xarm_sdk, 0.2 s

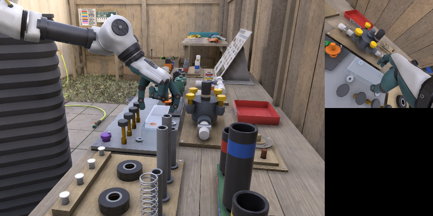R 377 -546 94, 0 0 -100, 85 -52 0, 68, tips 15 5 125, 24 88 125, 6 89 126, -10 40 66, -21 39 60. Base. Camera 127 -1180 326, 36 87 -33, 92 -38 0
arm.set_servo_cartesian([377.4, -546.2, 94.0, 179.9, 0.0, 58.4])
arm.set_gripper_position(606)
arm.move_thumb(14.7, 5.0, 124.6)
arm.move_index(23.9, 88.5, 125.4)
arm.move_middle(5.9, 88.5, 125.6)
arm.move_ring(-9.7, 40.0, 65.7)
arm.move_little(-21.5, 39.1, 59.6)
base.move(0.0, 0.0, 0.0)

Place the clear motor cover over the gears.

arm.set_servo_cartesian([377.8, -546.2, 91.2, 179.9, 0.1, 58.4])
arm.move_thumb(14.7, 5.1, 124.7)
arm.move_index(23.9, 88.7, 125.4)
arm.move_middle(5.9, 88.7, 125.7)
arm.move_ring(-9.7, 40.0, 65.8)
arm.move_little(-21.3, 39.1, 59.6)
